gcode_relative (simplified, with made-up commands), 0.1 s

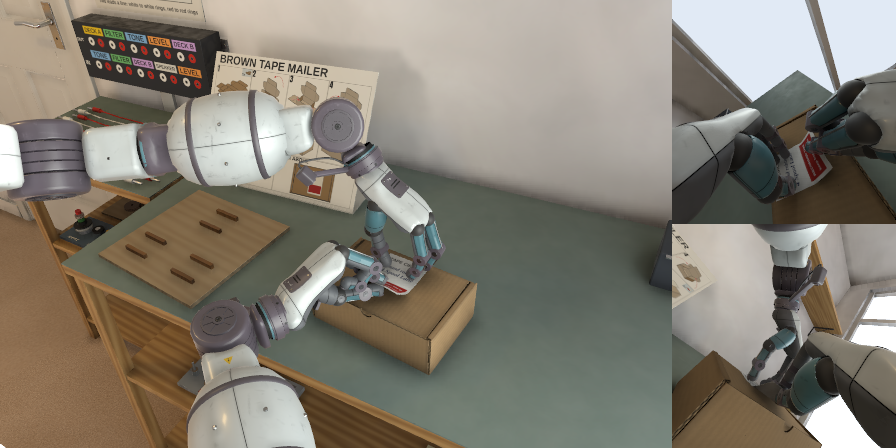R 623 -162 107, 69 -49 -53, 53 -16 83, 0, tips 22 48 153, 25 64 155, 9 54 83. L 695 -167 97, 2 0 -100, -4 100 0, 31, tips 22 -32 153, 30 -83 154, 6 -83 155. Base. Camera 56 -500 710, 66 47 -59, 54 -84 -6

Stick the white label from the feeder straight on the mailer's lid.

T1 G91 G1 X0.0 Y0.0 Z0.0 A0.0 B0.0 C0.0 S0.2
T1 M100 (thumb) 0.1 1.5 -0.4
T1 M100 (index) 0.2 -1.2 -0.7
T1 M100 (middle) 0.0 1.0 -2.1
T2 G91 G1 X0.0 Y0.0 Z0.0 A0.0 B0.0 C0.0 S30.2
